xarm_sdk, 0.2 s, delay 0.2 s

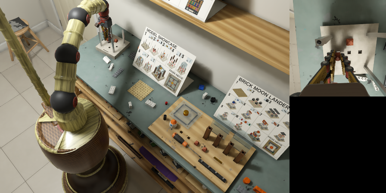R 591 534 80, 0 0 -100, 29 -96 0, 16. Base. Camera -52 -788 1298, 35 47 -81, 79 -61 -1
arm.set_servo_cartesian([590.7, 533.5, 79.5, -180.0, 0.2, 16.8])
arm.set_gripper_position(101)
base.move(0.0, 0.0, 0.0)

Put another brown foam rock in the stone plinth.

arm.set_servo_cartesian([591.4, 531.8, 78.9, -180.0, 0.2, 16.8])
arm.set_gripper_position(84)
